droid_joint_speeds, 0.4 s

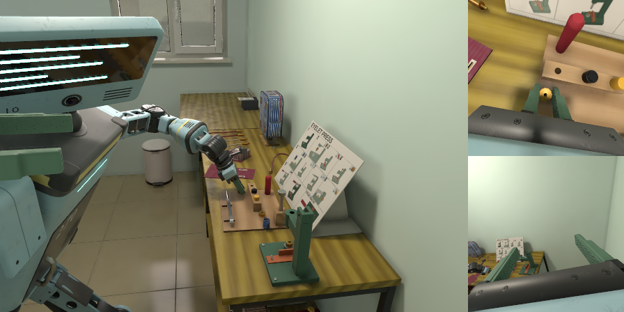R joints 29 78 78 129 -77 74 21, 332 -392 1317, 93 37 -7, 37 -93 2, 110. L joints 90 76 -74 111 -124 59 50, 534 429 805, 49 5 -87, 11 -99 1, 23. Torso joints 363. Base. Camera 512 -693 1431, -1 92 -40, 100 1 1

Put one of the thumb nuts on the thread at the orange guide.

[0.00, 0.00, 0.00, 0.00, 0.00, 0.00, 0.00, 0.00, 0.08, 0.13, 0.11, 0.27, 0.10, 0.21, 0.07, 1.00, 0.000, 0.000, 0.000, 0.000]
